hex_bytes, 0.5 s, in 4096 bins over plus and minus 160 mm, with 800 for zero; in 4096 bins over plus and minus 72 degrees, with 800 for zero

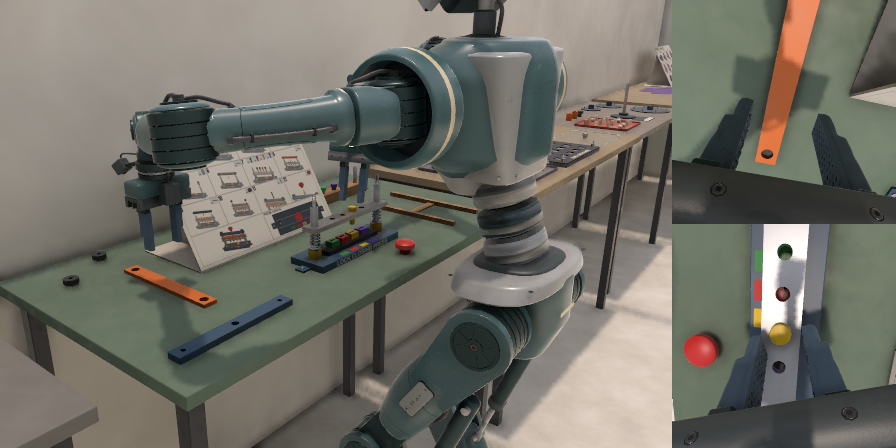R 33 384 1290, -10 97 -22, -92 0 40, 31. L -325 404 1078, 0 100 -1, 64 0 77, 50. Base. Camera 502, 0 33 94, 100 0 0

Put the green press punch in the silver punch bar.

350A5D68783F77F6FCADB8008008008008008008B3800800800
